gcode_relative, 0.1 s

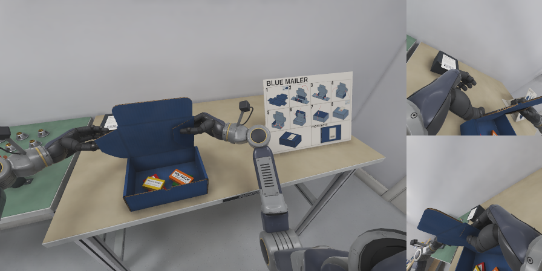R 564 -72 1042, 1 100 -10, 100 -1 1, 3, tips 15 27 124, 22 44 124, 4 47 125, -12 53 120, -27 52 110. L 600 183 1019, 0 -98 -19, -100 -1 0, 59, tips 15 -10 124, 21 -84 125, 5 -84 125, -13 -84 122, -27 -86 109. Base. Camera 115 -22 1363, 76 -20 -62, -26 -97 0

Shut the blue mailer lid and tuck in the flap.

T1 G91 G1 X0.0 Y0.0 Z0.0 A0.0 B0.0 C0.0 S0.0
T2 G91 G1 X-6.0 Y-1.7 Z-1.0 A0.2 B-0.1 C-0.1 S59.5
